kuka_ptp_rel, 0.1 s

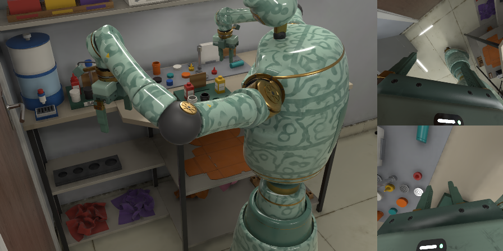R joints 101 84 -99 105 120 -108 -27, 398 -492 112, -4 -8 -100, -99 13 3, 39. L joints 143 70 -111 101 163 -139 85, 413 410 324, 0 0 -100, 0 -100 0, 110. Torso joints 325. Base. Camera -135 1150 889, 34 -76 -56, -92 -39 -3

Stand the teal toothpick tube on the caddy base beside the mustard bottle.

R: PTP_REL {A1 -1.02, A2 0.58, A3 0.22, A4 -4.81, A5 1.12, A6 2.09, A7 -3.15}
L: PTP_REL {A1 -0.05, A2 -0.01, A3 0.01, A4 -0.06, A5 -0.04, A6 0.02, A7 -0.06}
